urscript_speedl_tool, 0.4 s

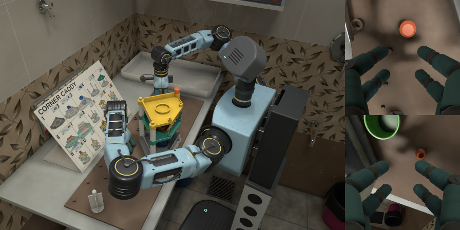R -25 754 1054, 0 100 0, -12 0 99, 32, tips 19 -25 131, 19 24 131, -19 24 131, -19 -24 132. L -174 833 784, 0 100 0, 98 0 -19, 36, tips 19 27 131, 19 -26 131, -19 -26 131, -19 26 131. Base. Camera 904, 3 63 78, 100 -4 0

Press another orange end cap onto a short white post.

speedl(in_tool([-0.037, 0.074, 0.127, 0.01, 0.00, 0.58]), a=5) # right
rq_move(172) # right
set_thumb([0.000, 0.003, 0.000]) # right
set_index([0.000, 0.000, 0.000]) # right
set_middle([0.000, 0.000, 0.000]) # right
set_ring([0.000, 0.003, -0.001]) # right
speedl(in_tool([0.000, 0.000, 0.000, 0.00, 0.00, 0.00]), a=5) # left
rq_move(171) # left
set_thumb([0.000, 0.000, 0.000]) # left
set_index([0.000, 0.000, 0.000]) # left
set_middle([0.000, 0.000, 0.000]) # left
set_ring([0.000, 0.000, 0.000]) # left
set_base([0.000, 0.000, 0.000])
